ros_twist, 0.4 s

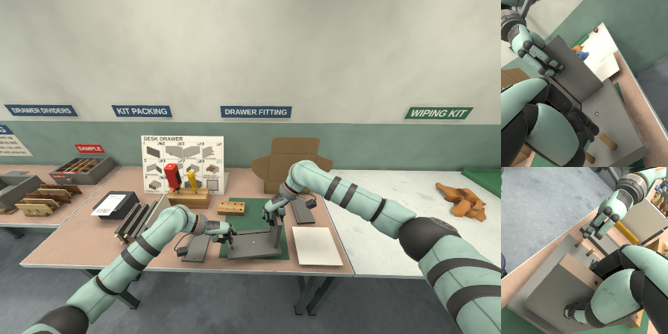R 479 -67 138, -13 -12 -98, -8 99 -11, 9, tips 12 24 105, 17 45 104, 4 47 103. L 435 84 86, -1 -34 -94, -26 91 -32, 0, tips 18 -37 67, 15 -39 104, 5 -37 63. Base. Camera 125 3 631, 81 3 -59, 3 -100 0

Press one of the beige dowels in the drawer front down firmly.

right_twist: {linear: {x: 0.000, y: 0.000, z: 0.000}, angular: {x: 0.00, y: 0.00, z: 0.00}}
right_gripper: {position: 0.000}
right_thumb: {thumb_x: 0.000, thumb_y: 0.000, thumb_z: 0.000}
right_index: {index_x: 0.000, index_y: 0.000, index_z: 0.000}
right_middle: {middle_x: 0.000, middle_y: 0.000, middle_z: 0.000}
left_twist: {linear: {x: 0.002, y: -0.005, z: -0.004}, angular: {x: -0.01, y: 0.00, z: 0.00}}
left_gripper: {position: 0.000}
left_thumb: {thumb_x: 0.000, thumb_y: 0.000, thumb_z: 0.000}
left_index: {index_x: 0.001, index_y: 0.002, index_z: -0.002}
left_middle: {middle_x: 0.000, middle_y: 0.000, middle_z: 0.000}
cmd_vel: {linear: {x: 0.000, y: 0.000}, angular: {z: 0.000}}
